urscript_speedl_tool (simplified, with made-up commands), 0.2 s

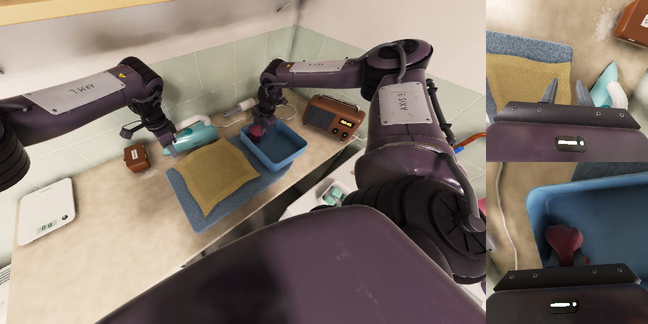R 82 540 554, -8 99 11, 58 14 -80, 17. L -267 477 384, 3 100 -4, -64 5 77, 36. Base. Camera 1491, 0 82 57, 100 0 0

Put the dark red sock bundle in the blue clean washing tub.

right: speedl(in_tool([-0.003, 0.052, -0.021, -0.01, 0.00, 0.02]), a=5)
right: rq_move(123)
left: speedl(in_tool([0.000, 0.000, 0.000, 0.00, 0.00, 0.00]), a=5)
left: rq_move(170)
set_base([0.000, 0.000, 0.00])
